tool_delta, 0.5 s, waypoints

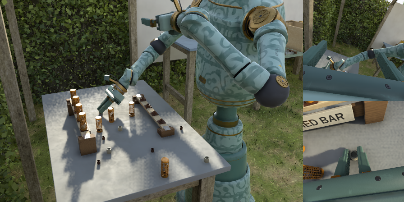R -244 638 1224, -68 65 -35, -44 2 90, 17. L 27 181 1045, -48 7 87, 87 -10 49, 110. Base. Camera 661, 0 44 90, 100 0 0

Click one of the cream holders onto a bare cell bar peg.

R514498414500500500483 L500500500 B500500500
